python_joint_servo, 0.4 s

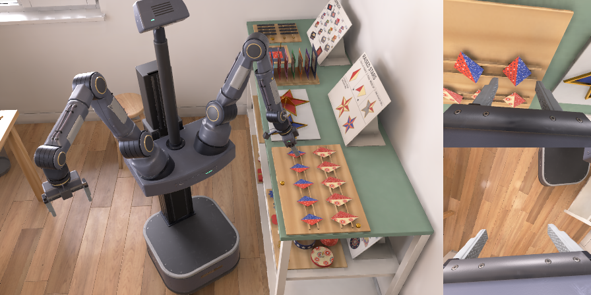R joints 41 -2 -1 86 -15 82 -42, 283 -516 292, 0 0 -100, 0 100 0, 110. L joints 16 11 -30 136 -116 16 127, 279 463 52, 22 40 -89, -87 49 0, 68. Torso joints 536. Base. Camera 1306 -501 1355, -64 36 -68, 51 86 -3
right.servo_j([0.716, -0.034, -0.013, 1.503, -0.261, 1.439, -0.725])
right.gripper.move(0.110)
left.servo_j([0.273, 0.198, -0.519, 2.382, -2.029, 0.286, 2.221])
left.gripper.move(0.068)
torso.move(0.536)
base.move(0.000, 0.000, 0.000)

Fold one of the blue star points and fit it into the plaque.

left.servo_j([0.410, 0.289, -0.398, 2.380, -2.312, 0.327, 2.515])
